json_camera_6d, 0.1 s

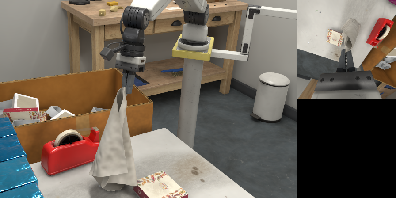R -58 -27 986, -14 96 23, -87 -23 44, 2. Camera 1497, 5 -90 -44
{"arm": {"position": [-0.058, -0.027, 0.986], "rotation": [-0.478, 0.135, -0.868, -0.867, -0.228, 0.443], "gripper": 0.002}}

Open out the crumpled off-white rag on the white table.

{"arm": {"position": [-0.047, -0.012, 1.029], "rotation": [-0.526, 0.278, -0.804, -0.847, -0.256, 0.466], "gripper": 0.001}}
